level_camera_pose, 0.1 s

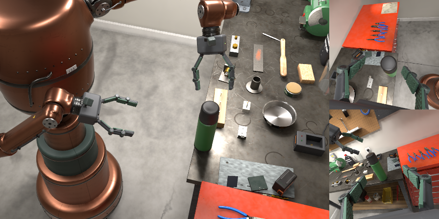R -81 1075 804, 95 31 -2, -6 12 -99, 110. L 211 1018 911, 10 77 -63, -91 33 25, 110. Camera 1360, 3 79 62, 100 -3 0
R480769451595531498494512401110 L553754478510577437409533525110

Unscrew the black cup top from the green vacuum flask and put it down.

R490777455594534500496510401110 L552757475509585449412531537110
